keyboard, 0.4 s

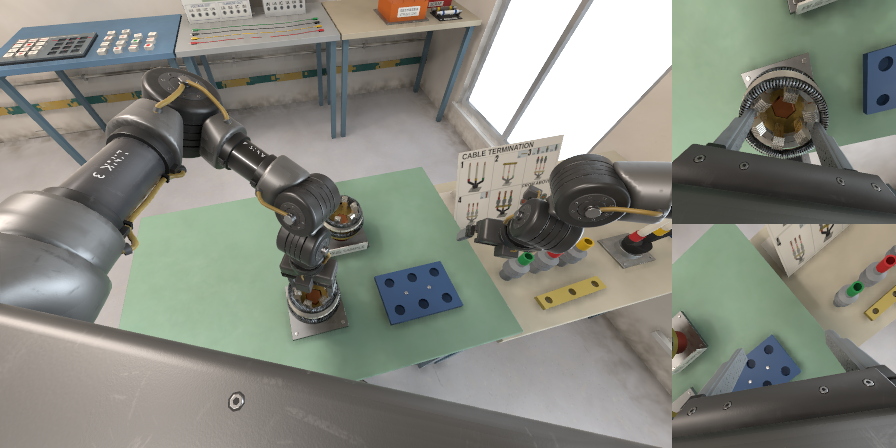R 358 549 336, 9 91 41, 97 0 -22, 110. L -55 610 247, 0 100 0, 96 0 -26, 79. Base. Camera 753, 0 82 57, 100 0 0

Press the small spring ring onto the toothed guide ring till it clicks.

L> a1 f9 s1 z5
